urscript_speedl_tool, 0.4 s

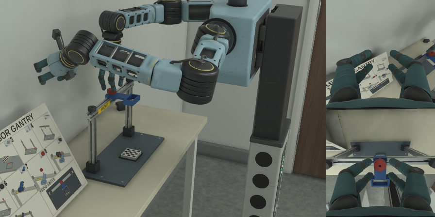R -147 652 1681, 0 100 0, 35 0 94, 36, tips 19 -26 131, 19 26 131, -19 26 131, -19 -26 131. L -301 523 1414, -52 57 64, 78 0 63, 38, tips 18 27 131, 19 -27 131, -19 -27 131, -19 27 131. Base. Camera 924, 2 40 92, 100 -4 0

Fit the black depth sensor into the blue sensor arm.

speedl(in_tool([0.019, 0.125, -0.115, -0.04, 0.05, -0.24]), a=5) # right
rq_move(170) # right
set_thumb([0.000, 0.000, 0.000]) # right
set_index([0.000, 0.000, 0.000]) # right
set_middle([0.000, 0.000, 0.000]) # right
set_ring([0.000, 0.000, 0.000]) # right
speedl(in_tool([-0.001, -0.001, 0.000, 0.00, 0.00, 0.00]), a=5) # left
rq_move(168) # left
set_thumb([0.000, 0.000, 0.000]) # left
set_index([0.000, 0.000, 0.000]) # left
set_middle([0.000, 0.000, 0.000]) # left
set_ring([0.000, 0.000, 0.000]) # left
set_base([0.000, 0.000, 0.000])
